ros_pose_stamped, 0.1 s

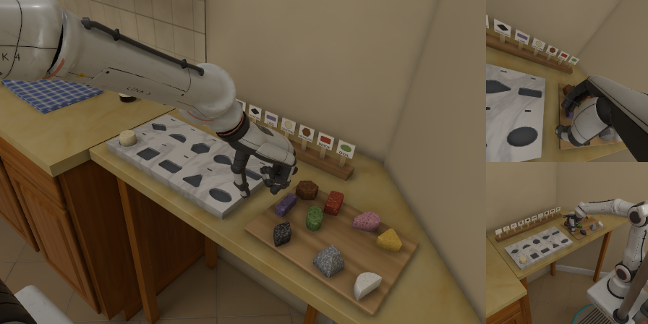R 604 -64 77, 0 1 -100, 87 -50 -1, 45, tips 22 33 177, 33 100 178, 9 100 178, -14 57 94, -30 56 82. Base. Camera 56 -392 604, 67 46 -58, 59 -81 4
pose: {position: {x: 0.6041, y: -0.0637, z: 0.0772}, orientation: {x: -0.865, y: -0.501, z: -0.002, w: 0.006}}
gripper: {position: 0.0454}
thumb: {thumb_x: 0.0215, thumb_y: 0.0332, thumb_z: 0.1769}
index: {index_x: 0.0335, index_y: 0.0996, index_z: 0.1777}
middle: {middle_x: 0.0091, middle_y: 0.1002, middle_z: 0.1778}
ring: {ring_x: -0.0141, ring_y: 0.0571, ring_z: 0.0938}
little: {little_x: -0.0304, little_y: 0.0560, little_z: 0.0820}
base: {forward: 0.0000, left: 0.0000, turn_left: 0.000}

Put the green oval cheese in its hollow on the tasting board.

pose: {position: {x: 0.6137, y: -0.0947, z: 0.0766}, orientation: {x: -0.902, y: -0.432, z: 0.004, w: -0.002}}
gripper: {position: 0.0453}
thumb: {thumb_x: 0.0215, thumb_y: 0.0331, thumb_z: 0.1770}
index: {index_x: 0.0334, index_y: 0.0998, index_z: 0.1777}
middle: {middle_x: 0.0090, middle_y: 0.1001, middle_z: 0.1773}
ring: {ring_x: -0.0143, ring_y: 0.0575, ring_z: 0.0933}
little: {little_x: -0.0299, little_y: 0.0560, little_z: 0.0844}
base: {forward: -0.0001, left: 0.0001, turn_left: 0.000}
